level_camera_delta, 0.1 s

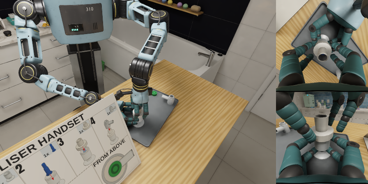R 31 604 500, 94 19 -29, -30 0 -95, 35, tips 19 -26 131, 19 25 130, -19 16 129, -19 -17 129. L 34 556 498, 1 100 0, -20 0 98, 46, tips 19 31 130, 19 -31 131, -19 -32 131, -19 32 131. Base. Camera 641, 4 67 74, 100 -6 0

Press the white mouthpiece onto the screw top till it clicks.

R500501500500500500485t500517495i501473489m501490496r501513495 L512467510500499500501t500500501i500499500m500499500r500501500 B500500500
